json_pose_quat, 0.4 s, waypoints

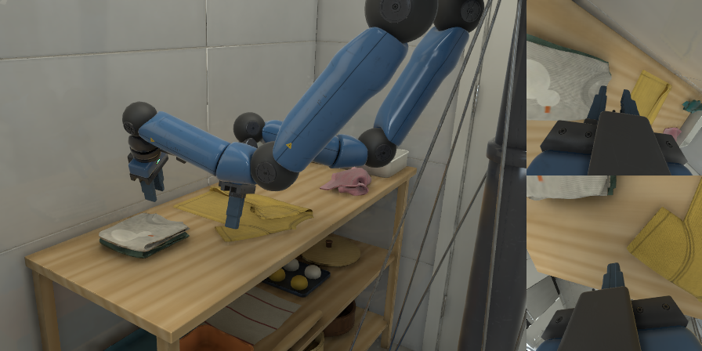R 440 180 61, -1 31 -95, 17 -94 -31, 0. L 652 213 106, 24 -38 -89, 17 -89 42, 28. Base. Camera -178 1054 526, 50 -81 -31, -85 -53 2
{"right": {"position": [0.440, 0.180, 0.061], "rotation": [0.157, -0.984, -0.087, -0.011], "gripper": 0.000}, "left": {"position": [0.652, 0.213, 0.106], "rotation": [0.207, 0.967, 0.107, 0.099], "gripper": 0.028}, "base": [0.000, 0.000, 0.000]}

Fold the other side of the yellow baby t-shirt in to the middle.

{"right": {"position": [0.439, 0.178, 0.062], "rotation": [0.158, -0.984, -0.087, -0.012]}, "left": {"position": [0.651, 0.211, 0.107], "rotation": [0.206, 0.968, 0.107, 0.100]}, "base": [-0.002, 0.026, 0.121]}
